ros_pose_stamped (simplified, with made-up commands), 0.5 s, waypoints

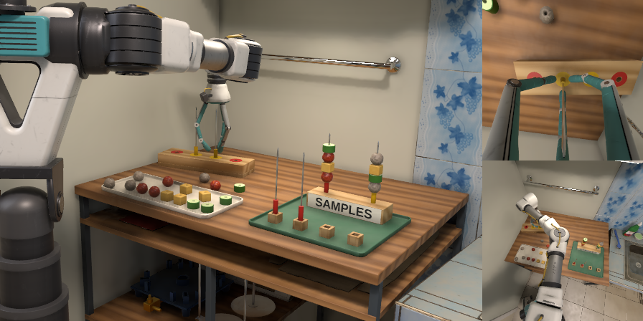R 721 -382 72, 0 0 -100, 86 52 0, 31, tips 0 -22 199, 19 11 199, -19 11 200. Base. Camera -1043 -327 501, 96 -7 -26, -7 -100 2
pose: {position: {x: 0.7208, y: -0.3818, z: 0.0719}, orientation: {x: -0.491, y: -0.871, z: 0.000, w: 0.001}}
gripper: {position: 0.0314}
thumb: {thumb_x: 0.0000, thumb_y: -0.0221, thumb_z: 0.1990}
index: {index_x: 0.0189, index_y: 0.0110, index_z: 0.1994}
middle: {middle_x: -0.0193, middle_y: 0.0112, middle_z: 0.1995}
base: {forward: 0.0000, left: 0.0000, turn_left: 0.000}

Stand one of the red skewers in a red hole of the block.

pose: {position: {x: 0.7133, y: -0.3837, z: 0.2067}, orientation: {x: -0.490, y: -0.872, z: 0.000, w: 0.001}}
gripper: {position: 0.0309}
index: {index_x: 0.0188, index_y: 0.0104, index_z: 0.1993}
middle: {middle_x: -0.0194, middle_y: 0.0113, middle_z: 0.1995}
base: {forward: 0.0001, left: 0.0001, turn_left: 0.000}
